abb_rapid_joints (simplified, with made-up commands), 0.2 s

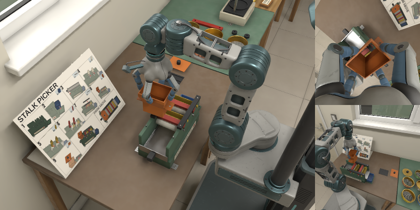R joints -56 52 -11 101 6 89 85, 425 149 275, 0 0 -100, 6 -100 0, 70, tips 0 -44 156, 57 0 157, 0 45 156, -56 0 157. Torso joints 507. Camera 43 846 1115, 31 -58 -75, -88 -47 0
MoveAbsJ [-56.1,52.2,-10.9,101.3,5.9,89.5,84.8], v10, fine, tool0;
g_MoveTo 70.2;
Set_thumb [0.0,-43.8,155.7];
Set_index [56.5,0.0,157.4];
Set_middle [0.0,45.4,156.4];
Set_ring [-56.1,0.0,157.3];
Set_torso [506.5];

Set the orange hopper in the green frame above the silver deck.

MoveAbsJ [-62.8,50.4,-13.5,104.0,10.4,89.4,90.9], v300, fine, tool0;
g_MoveTo 55.2;
Set_thumb [0.0,-31.0,152.6];
Set_index [22.6,0.0,149.3];
Set_middle [0.0,20.0,148.4];
Set_ring [-22.3,0.0,149.3];
